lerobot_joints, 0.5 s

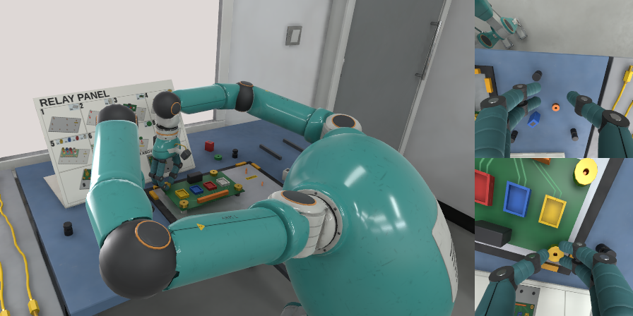R joints 122 38 -72 87 97 -95 -4, 511 15 46, 0 0 -100, 16 99 0, 12, tips 0 -15 145, 12 15 146, -12 14 146. L joints 120 99 -69 120 112 -98 -69, 419 309 116, 1 -1 -100, 50 87 0, 37, tips 0 27 145, 12 -26 147, -12 -26 147. Torso joints 354. Base. Camera -17 804 623, 33 -82 -46, -91 -41 8
{"right_j1.pos": 122.5, "right_j2.pos": 37.9, "right_j3.pos": -71.6, "right_j4.pos": 87.0, "right_j5.pos": 96.8, "right_j6.pos": -95.3, "right_j7.pos": -4.1, "right_grip.pos": 10, "right_thumb_x.pos": 0.0, "right_thumb_y.pos": -15.2, "right_thumb_z.pos": 144.8, "right_index_x.pos": 11.5, "right_index_y.pos": 14.7, "right_index_z.pos": 146.1, "right_middle_x.pos": -11.5, "right_middle_y.pos": 14.1, "right_middle_z.pos": 146.1, "left_j1.pos": 120.0, "left_j2.pos": 98.9, "left_j3.pos": -68.7, "left_j4.pos": 119.7, "left_j5.pos": 112.2, "left_j6.pos": -97.7, "left_j7.pos": -69.1, "left_grip.pos": 29, "left_thumb_x.pos": 0.0, "left_thumb_y.pos": 27.4, "left_thumb_z.pos": 145.4, "left_index_x.pos": 11.5, "left_index_y.pos": -26.2, "left_index_z.pos": 146.6, "left_middle_x.pos": -11.5, "left_middle_y.pos": -26.2, "left_middle_z.pos": 146.7, "t1.pos": 353.7, "forward.pos": 0.0, "left.pos": 0.0, "turn_left.pos": 0.0}

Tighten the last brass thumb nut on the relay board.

{"right_j1.pos": 123.5, "right_j2.pos": 38.2, "right_j3.pos": -73.5, "right_j4.pos": 87.4, "right_j5.pos": 97.9, "right_j6.pos": -93.6, "right_j7.pos": 59.4, "right_grip.pos": 0, "right_thumb_x.pos": 0.0, "right_thumb_y.pos": 6.3, "right_thumb_z.pos": 134.2, "right_index_x.pos": 11.5, "right_index_y.pos": -3.4, "right_index_z.pos": 139.0, "right_middle_x.pos": -11.5, "right_middle_y.pos": -4.1, "right_middle_z.pos": 138.3, "left_j1.pos": 119.8, "left_j2.pos": 98.9, "left_j3.pos": -68.9, "left_j4.pos": 119.8, "left_j5.pos": 112.1, "left_j6.pos": -97.5, "left_j7.pos": -69.2, "left_grip.pos": 29, "left_thumb_x.pos": 0.0, "left_thumb_y.pos": 27.6, "left_thumb_z.pos": 145.4, "left_index_x.pos": 11.5, "left_index_y.pos": -27.1, "left_index_z.pos": 146.5, "left_middle_x.pos": -11.5, "left_middle_y.pos": -26.0, "left_middle_z.pos": 146.6, "t1.pos": 354.9, "forward.pos": 0.0, "left.pos": 0.1, "turn_left.pos": 0.0}
